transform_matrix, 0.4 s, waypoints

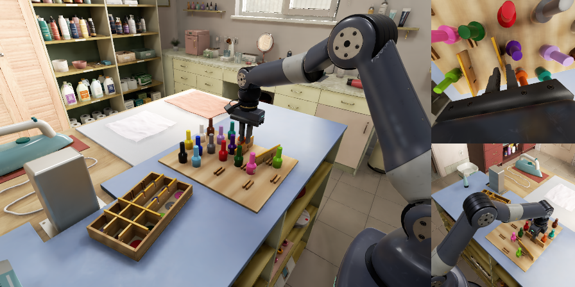R 591 -161 66, 0 0 -100, 100 4 0, 15. Base. Camera 205 499 492, 53 -68 -51, -78 -63 2
matrix: -0.040 0.999 -0.002 0.591 0.999 0.040 0.004 -0.161 0.004 -0.002 -1.000 0.066; gripper: 0.015
base: 0.000 0.000 0.000

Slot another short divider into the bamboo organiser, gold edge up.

matrix: -0.040 0.999 -0.002 0.590 0.999 0.040 0.003 -0.162 0.003 -0.002 -1.000 0.047
